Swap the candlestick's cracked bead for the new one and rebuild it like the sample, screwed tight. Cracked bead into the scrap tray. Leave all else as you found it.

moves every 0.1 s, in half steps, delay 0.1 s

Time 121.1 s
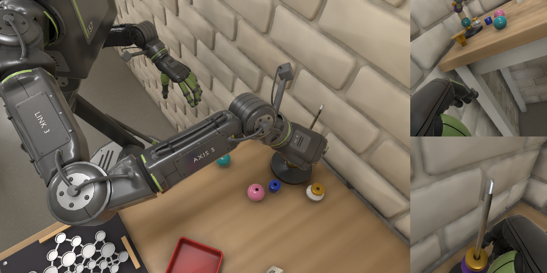C555 R554635338524587544588500453028t515516624i515576626m507543574r490540566l479539559e453604295 L479672405513594470418527550096t515512623i521394624m504394625r487393622l472396602e394658473

Rt499500500
Rt500502499i500494499r500500499
Rt501507499i501491498m500500497r500500497l500500498
R499494502
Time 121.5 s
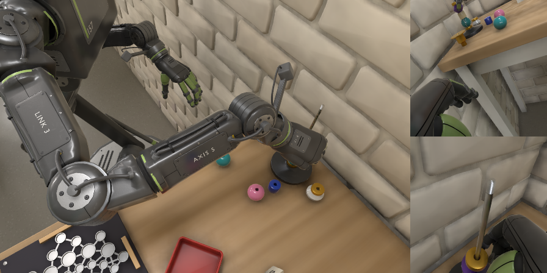C555 R554635338524587544588500453023t515520624i515572626m507543574r490540566l479539559e453604295 L479672405513594470418527550096t515512623i521394624m504394625r487393622l472396602e394658473

R499482502t501509499m500500497r500500497l501500497
R498464503m500500497r500500497
R498436503m500500497l501501498e508468496
R497414501t501508499m500500497r500500497l500500498
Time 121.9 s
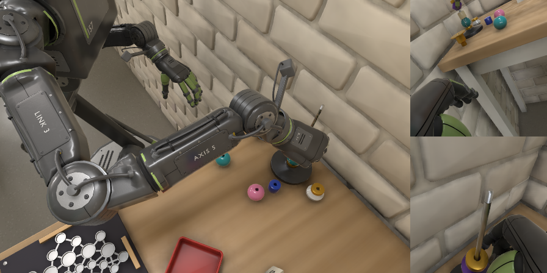C555 R554631338524586544588500453021t515521625i515571625m507543570r490540562l479540556e453603295 L479672405513594470418527550096t515512623i521394624m504394625r487393622l472396602e394658473

R499398502
R499394504m500500497r500501498l500500498
R498396503
R498402503
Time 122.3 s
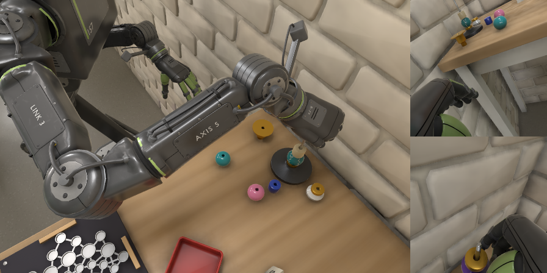C555 R554611338524587544588500453021t515521625i515571625m507543567r490540559l479540554e456594295 L479672405513594470418527550096t515512623i521394624m504394625r487393622l472396602e394658473

R498422503m500501499r500501499l500501499
R497446501
R499464487
R498476470
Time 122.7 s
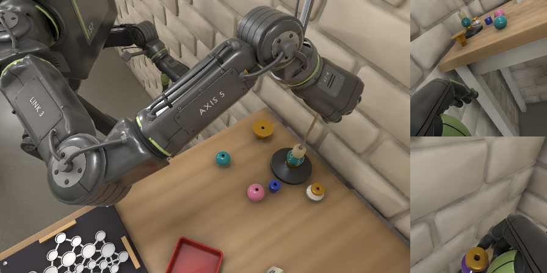C555 R554595338523587544588500453022t515521625i515571625m507544565r490541558l478541552e460588297 L479672405513594470418527550096t515512623i521394624m504394625r487393622l472396602e394658473

R497496443
R496518427e471502478
R496556437
R498584460
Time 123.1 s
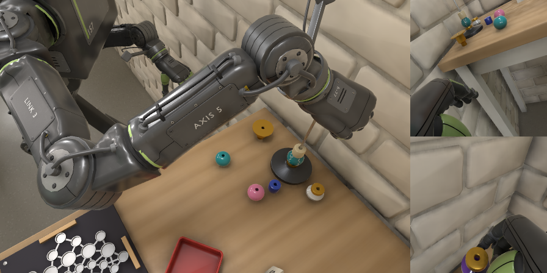C555 R554594327523587544588500453022t515521625i515571625m507544564r490541558l478541552e456587294 L479672405513594470418527550096t515512623i521394624m504394625r487393622l472396602e394658473

R498598474
R497598476
R496600473
R498598474
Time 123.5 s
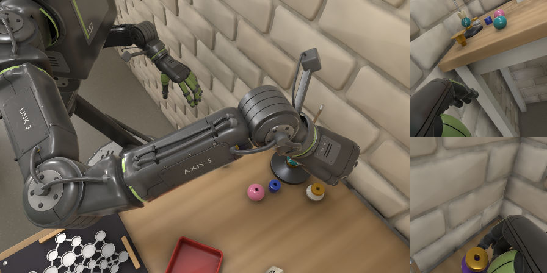C555 R554615319524587544588500453022t515521625i515571625m507544564r490541558l478541552e450595291 L479672405513594470418527550096t515512623i521394624m504394625r487393622l472396602e394658473

R498598474e485528497
R497596476e487524498
R497590483
R497582491
